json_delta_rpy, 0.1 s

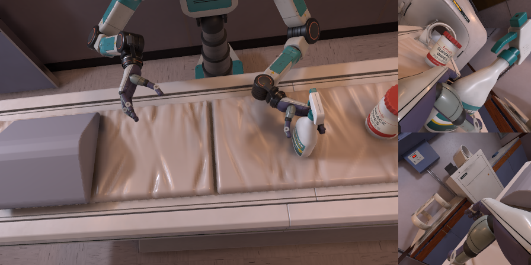R 540 -207 1057, 72 67 -21, 67 -74 -8, 89, tips 15 -4 122, 21 99 120, 4 100 123, -12 101 120, -28 98 100. L 599 277 887, 99 6 -10, 5 -100 -7, 92, tips 15 6 122, 21 -100 120, 4 -102 123, -12 -102 120, -28 -99 100. Camera 1008 32 1800, -43 -10 -90, 4 99 -13

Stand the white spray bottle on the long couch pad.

{}
